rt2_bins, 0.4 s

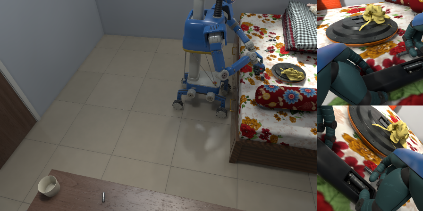R 503 -46 18, 3 1 -100, 100 9 3, 11, tips 19 27 109, 18 63 108, 6 43 74. L 490 63 13, 3 -61 -79, -100 -4 -1, 27, tips 19 -17 124, 16 -73 125, 6 -46 63. Base. Camera 191 -1914 1429, -25 64 -73, 95 30 -6

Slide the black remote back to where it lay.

0 128 128 125 128 128 128 233 127 130 126 128 128 128 128 128 128 128 128 128 128 128 128 222 128 128 128 128 128 128 128 128 128 128 128 128
